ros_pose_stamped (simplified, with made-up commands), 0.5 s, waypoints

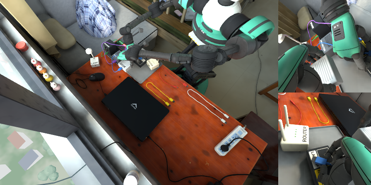R 469 -172 30, -31 15 -94, 43 91 0, 3, tips 17 33 106, 18 59 108, 7 44 65, -10 41 58, -21 40 53. L 575 -138 103, 2 2 -100, -27 96 1, 69, tips 16 -10 124, 21 -93 125, 4 -94 125, -12 -94 121, -28 -89 109. Base. Camera 758 409 878, -17 -37 -91, -88 48 -3
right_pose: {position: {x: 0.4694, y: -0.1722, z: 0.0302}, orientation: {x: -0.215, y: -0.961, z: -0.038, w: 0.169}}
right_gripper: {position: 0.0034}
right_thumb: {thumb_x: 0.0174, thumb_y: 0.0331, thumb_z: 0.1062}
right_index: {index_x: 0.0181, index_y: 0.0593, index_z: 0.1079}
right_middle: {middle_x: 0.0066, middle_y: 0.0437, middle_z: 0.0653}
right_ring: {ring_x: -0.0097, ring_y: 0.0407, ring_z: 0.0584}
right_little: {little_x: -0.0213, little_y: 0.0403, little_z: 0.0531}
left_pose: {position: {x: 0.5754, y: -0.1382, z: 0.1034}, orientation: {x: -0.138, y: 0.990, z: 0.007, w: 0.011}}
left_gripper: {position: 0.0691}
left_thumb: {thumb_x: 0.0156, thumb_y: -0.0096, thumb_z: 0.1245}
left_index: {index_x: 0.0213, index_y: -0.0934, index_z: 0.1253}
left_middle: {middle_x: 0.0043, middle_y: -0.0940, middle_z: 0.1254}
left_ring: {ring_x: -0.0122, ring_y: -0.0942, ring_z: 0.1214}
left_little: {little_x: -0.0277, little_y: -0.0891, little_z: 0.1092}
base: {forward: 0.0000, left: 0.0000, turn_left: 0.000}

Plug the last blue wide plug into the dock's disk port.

right_pose: {position: {x: 0.4776, y: -0.1833, z: 0.0622}, orientation: {x: -0.160, y: -0.985, z: -0.048, w: 0.040}}
right_gripper: {position: 0.0000}
right_thumb: {thumb_x: 0.0179, thumb_y: 0.0403, thumb_z: 0.1029}
right_index: {index_x: 0.0192, index_y: 0.0520, index_z: 0.1042}
right_middle: {middle_x: 0.0066, middle_y: 0.0447, middle_z: 0.0627}
right_ring: {ring_x: -0.0106, ring_y: 0.0422, ring_z: 0.0562}
right_little: {little_x: -0.0213, little_y: 0.0413, little_z: 0.0514}
left_pose: {position: {x: 0.5752, y: -0.1384, z: 0.1046}, orientation: {x: -0.138, y: 0.990, z: 0.007, w: 0.012}}
left_gripper: {position: 0.0539}
left_thumb: {thumb_x: 0.0208, thumb_y: -0.0687, thumb_z: 0.1004}
left_index: {index_x: 0.0204, index_y: -0.0569, index_z: 0.1215}
left_middle: {middle_x: 0.0045, middle_y: -0.0737, middle_z: 0.1232}
left_ring: {ring_x: -0.0125, ring_y: -0.0848, ring_z: 0.1217}
left_little: {little_x: -0.0277, little_y: -0.0889, little_z: 0.1093}
base: {forward: -0.0001, left: 0.0001, turn_left: 0.000}
